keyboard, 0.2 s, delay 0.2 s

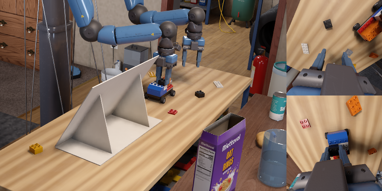R 138 738 1894, 0 100 0, -88 0 48, 31. L 269 702 2039, 0 100 0, -100 0 -3, 54. Base. Camera 1687, 3 39 92, 100 -7 0

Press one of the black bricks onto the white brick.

R> r1 z15
